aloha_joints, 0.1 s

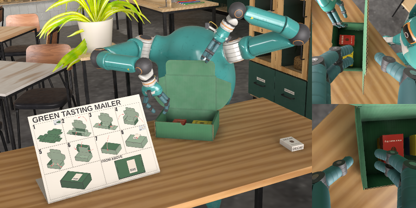R joints 113 45 -72 91 113 -93 -23, 451 -24 885, -33 11 -94, -6 99 13, 36, tips 0 -27 146, 12 26 147, -12 26 147. L joints 115 102 -45 128 141 -79 70, 333 164 1104, 5 -55 -83, -100 -9 0, 36, tips 0 27 145, 12 -26 146, -12 -26 147. Torso joints 376. Base. Camera 2230 705 1608, -87 -36 -34, -37 93 -5
[2.014, 1.785, -0.780, 2.228, 2.461, -1.372, 1.214, 0.29, 0.000, 0.027, 0.145, 0.012, -0.026, 0.146, -0.012, -0.026, 0.147, 1.974, 0.791, -1.259, 1.582, 1.977, -1.615, -0.408, 0.29, 0.000, -0.027, 0.146, 0.012, 0.026, 0.147, -0.012, 0.026, 0.147, 0.376, 0.000, 0.000, 0.000]

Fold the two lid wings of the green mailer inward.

[2.004, 1.768, -0.784, 2.254, 2.446, -1.326, 1.253, 0.29, 0.000, 0.027, 0.145, 0.012, -0.026, 0.147, -0.012, -0.026, 0.147, 1.975, 0.792, -1.259, 1.584, 1.977, -1.615, -0.407, 0.29, 0.000, -0.027, 0.146, 0.012, 0.026, 0.147, -0.012, 0.026, 0.147, 0.376, 0.000, 0.000, 0.000]
